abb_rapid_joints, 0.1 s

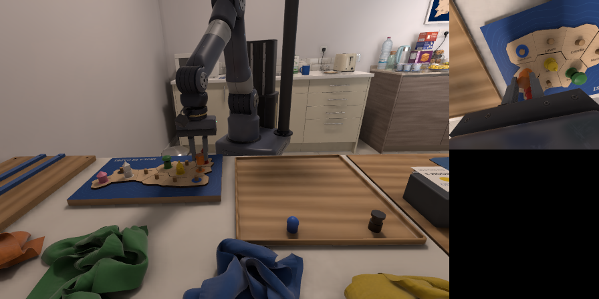R joints -4 25 99 1 56 -25, 448 27 883, 0 1 -100, 47 -88 -1, 25. Torso joints 421. Base. Camera 944 394 1170, -80 -45 -40, -47 88 -4
MoveAbsJ [-3.7,24.9,99.0,0.5,56.1,-24.8], vmax, fine, tool0;
g_MoveTo 24.7;
Set_torso [421.0];
Set_base [0.0,0.0,0.0];

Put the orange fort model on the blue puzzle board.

MoveAbsJ [-2.4,24.8,100.6,0.2,54.7,-25.9], vmax, fine, tool0;
g_MoveTo 0.9;
